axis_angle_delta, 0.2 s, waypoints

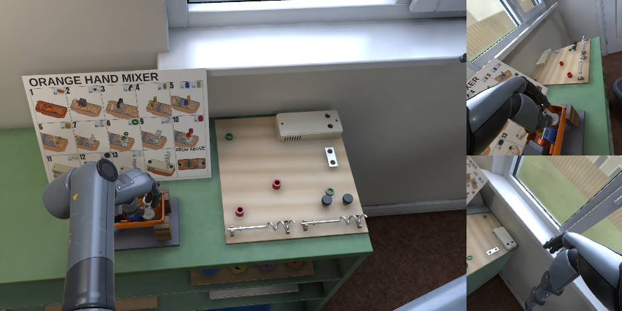R 421 -331 405, 0 0 -100, 100 0 0, 96, tips 17 -13 122, 29 106 123, 6 107 125, -18 107 121. L 547 362 145, -2 -9 -100, -40 91 -7, 14, tips 17 -31 124, 25 -62 125, 6 -62 124, -13 -40 65. Camera 104 381 1011, 48 -24 -84, -41 -91 4

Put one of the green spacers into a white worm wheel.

right position: 0.0 0.0 0.0; thumb: 0.0 0.0 0.0; index: 0.0 0.0 0.0
left position: 0.4 -0.7 1.7; gripper: 1.4; thumb: 0.1 0.0 0.0; index: 0.1 0.0 0.0; middle: 0.0 0.0 0.0; ring: 0.0 0.0 0.1
